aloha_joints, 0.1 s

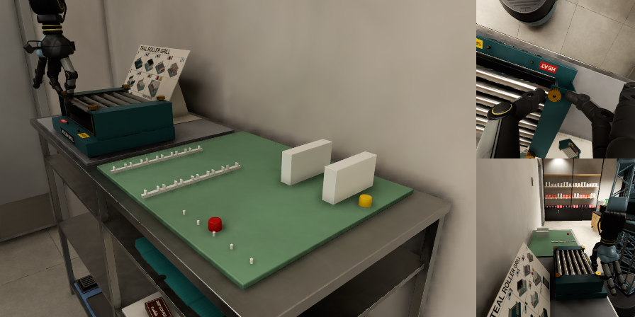R joints -15 43 14 96 -17 44 -47, 695 289 163, 0 -4 -100, 9 99 -4, 36, tips 0 -31 176, 30 122 159, 0 28 177, -30 125 157. Torso joints 672. Base. Camera -88 -853 384, 81 47 -36, 50 -86 0
[-0.263, 0.746, 0.249, 1.683, -0.295, 0.773, -0.812, 0.24, 0.000, -0.031, 0.176, 0.030, 0.122, 0.159, 0.000, 0.028, 0.177, -0.030, 0.125, 0.157, 0.672, 0.000, 0.000, 0.000]

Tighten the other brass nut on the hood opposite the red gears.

[-0.267, 0.749, 0.245, 1.681, -0.298, 0.776, -0.810, 0.20, 0.000, -0.025, 0.176, 0.030, 0.124, 0.157, 0.000, 0.025, 0.178, -0.030, 0.124, 0.157, 0.672, 0.000, 0.000, 0.000]
